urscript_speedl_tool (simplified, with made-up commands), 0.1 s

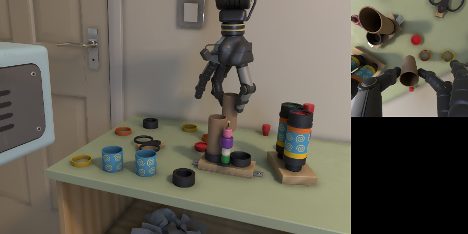R 157 226 877, 6 100 4, -55 0 84, 38, tips 0 -32 176, 30 106 171, 0 29 178, -30 106 171. Camera 1144, 1 30 95, 100 -3 0

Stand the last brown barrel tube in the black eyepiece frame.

speedl(in_tool([0.072, -0.213, -0.017, 0.06, 0.02, 1.18]), a=5)
rq_move(215)
set_thumb([0.000, 0.000, 0.000])
set_index([0.000, 0.000, 0.000])
set_middle([0.000, 0.000, 0.000])
set_ring([0.000, 0.000, 0.000])
